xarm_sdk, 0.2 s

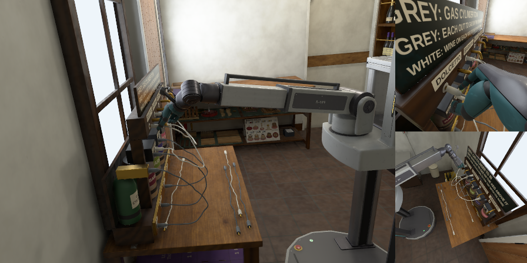R 877 97 425, 61 4 -79, 7 -100 0, 14, tips 15 24 122, 15 71 123, 6 37 83, -8 31 77, -18 32 69. Base. Camera 710 1225 798, 1 -94 -34, -100 2 -8
arm.set_servo_cartesian([877.0, 97.2, 425.0, 179.9, -38.0, 3.8])
arm.set_gripper_position(130)
arm.move_thumb(15.3, 24.5, 121.8)
arm.move_index(14.8, 70.9, 123.1)
arm.move_middle(6.1, 36.6, 83.5)
arm.move_ring(-8.4, 30.8, 77.1)
arm.move_little(-18.0, 31.7, 68.5)
base.move(0.0, 0.0, 0.0)

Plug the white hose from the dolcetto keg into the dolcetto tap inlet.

arm.set_servo_cartesian([873.0, 97.0, 424.9, 179.9, -38.0, 3.9])
arm.set_gripper_position(131)
arm.move_thumb(15.4, 23.7, 122.0)
arm.move_index(14.9, 70.8, 123.0)
arm.move_middle(6.0, 36.4, 85.0)
arm.move_ring(-8.7, 31.5, 77.6)
arm.move_little(-18.0, 32.7, 70.5)
base.move(-0.1, 0.0, 0.0)
